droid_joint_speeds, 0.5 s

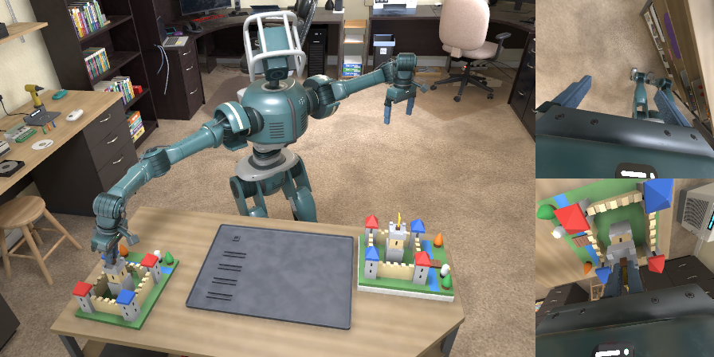R joints 70 83 -53 47 -120 103 -83, 289 -767 174, -19 -18 -96, 67 -74 1, 11. L joints 120 71 -87 110 -69 115 -135, 358 342 315, 0 0 -100, 0 -100 0, 110. Torso joints 413. Base. Camera 1262 -794 1006, -71 42 -57, 54 84 -5

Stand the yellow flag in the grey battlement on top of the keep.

[0.04, -0.04, 0.01, -0.06, -0.05, 0.00, -0.02, 1.00, 0.00, 0.00, 0.00, 0.00, 0.00, 0.00, 0.00, 0.00, 0.000, 0.000, 0.000, 0.000]
